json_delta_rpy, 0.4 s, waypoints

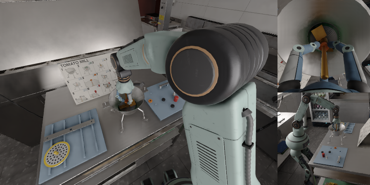R 460 136 159, -1 0 -100, -71 70 1, 25, tips 0 -21 146, 18 10 146, -17 10 146. Base. Camera 52 186 632, 67 -20 -71, -29 -96 0

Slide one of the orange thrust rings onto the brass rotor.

{"arm": {"position": {"x": 0.0, "y": 0.1, "z": -9.5}, "rotation": {"roll": 0.0, "pitch": -0.1, "yaw": 0.0}, "grip": 0.07, "thumb": {"thumb_x": 0.0, "thumb_y": 3.3, "thumb_z": -1.2}, "index": {"index_x": -4.0, "index_y": -1.0, "index_z": -1.0}, "middle": {"middle_x": 3.0, "middle_y": -3.0, "middle_z": -1.0}}}
